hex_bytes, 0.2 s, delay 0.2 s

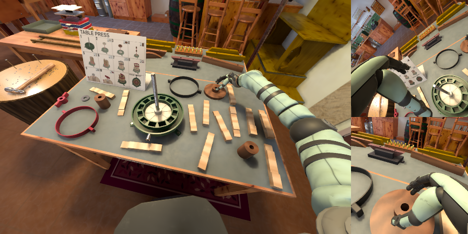R 268 446 568, -57 81 15, 26 0 97, 58, tips 13 4 104, 20 75 106, 5 74 106. L -38 4 273, 0 100 0, 12 0 -99, 81, tips 13 10 103, 18 -89 104, 3 -90 105. Base. Head -7 40. Camera 502, 3 81 59, 100 -4 0

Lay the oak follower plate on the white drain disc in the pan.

7C87FA85280080080073380181A8008007ED8008007DD800800800800800800800000800800800800800800800800800800800800800800
